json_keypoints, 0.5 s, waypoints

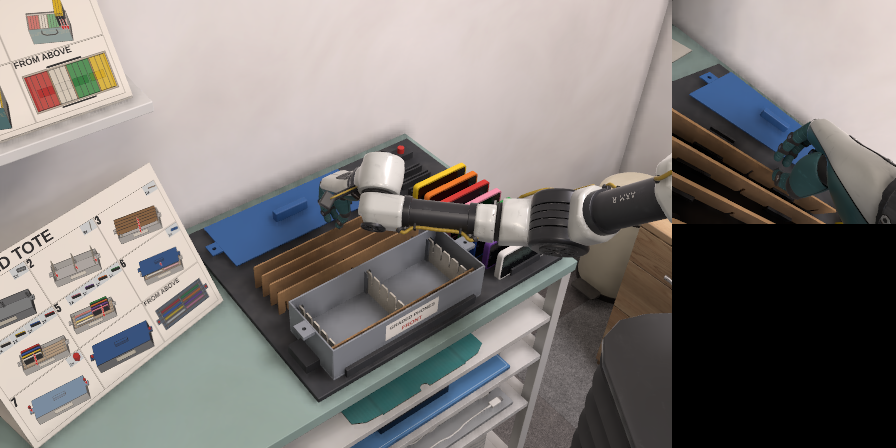R 487 -617 91, 6 -9 -99, 54 -83 10, 10, tips 14 34 124, 23 59 126, 6 59 125, -10 40 66, -21 39 59. Base. Camera 508 535 1106, -1 -75 -67, -100 3 -1
{"arm": {"points": [480.0, -606.6, 210.0, 478.6, -604.5, 89.1, 494.8, -629.3, 92.2], "thumb": [14.4, 34.2, 124.3], "index": [23.3, 59.1, 125.8], "middle": [6.2, 58.8, 125.0], "ring": [-10.0, 39.9, 65.8], "little": [-21.4, 38.7, 59.2]}, "base": [0.0, 0.0, 0.000]}

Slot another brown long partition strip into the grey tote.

{"arm": {"points": [480.7, -601.9, 184.3, 478.8, -600.3, 63.4, 495.0, -625.2, 66.5], "thumb": [14.6, 34.1, 124.3], "ring": [-10.0, 39.8, 65.7], "little": [-21.1, 38.8, 59.3]}, "base": [0.1, 0.1, 0.000]}
